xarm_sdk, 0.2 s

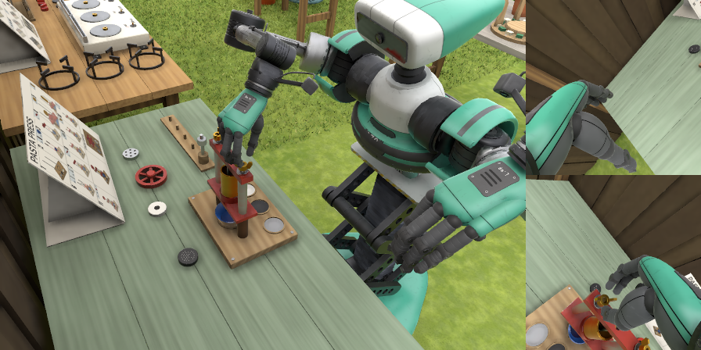R 509 -29 1040, 2 -2 -100, 94 33 1, 25, tips 14 27 124, 24 67 125, 6 67 125, -10 40 65, -21 39 57. L 459 398 1185, 0 0 -100, -95 30 0, 96, tips 15 12 123, 21 -106 124, 4 -106 125, -13 -107 122, -28 -104 102. Base. Camera 836 561 1592, -40 -63 -67, -86 51 3
right.set_servo_cartesian([509.3, -29.2, 1040.4, 179.4, 1.5, 109.2])
right.set_gripper_position(223)
right.move_thumb(14.5, 26.6, 124.2)
right.move_index(23.9, 66.7, 125.2)
right.move_middle(6.2, 66.9, 125.2)
right.move_ring(-10.0, 40.2, 65.0)
right.move_little(-21.5, 39.1, 57.0)
left.set_servo_cartesian([458.8, 398.0, 1185.2, -180.0, -0.2, -107.6])
left.set_gripper_position(850)
left.move_thumb(15.1, 12.0, 123.1)
left.move_index(21.1, -105.7, 124.2)
left.move_middle(4.0, -106.2, 125.3)
left.move_ring(-12.5, -106.9, 121.5)
left.move_little(-28.1, -104.4, 102.2)
base.move(0.0, 0.0, 0.0)

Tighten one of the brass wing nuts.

right.set_servo_cartesian([509.2, -34.0, 1066.0, 177.8, 0.7, 115.1])
right.set_gripper_position(224)
right.move_thumb(14.2, 26.3, 124.2)
right.move_index(24.0, 67.4, 125.2)
right.move_middle(6.2, 67.0, 125.2)
right.move_ring(-10.0, 40.4, 65.6)
right.move_little(-21.3, 39.1, 58.3)
left.set_servo_cartesian([458.8, 397.8, 1185.2, -180.0, -0.1, -107.6])
base.move(-0.1, -0.1, 0.0)
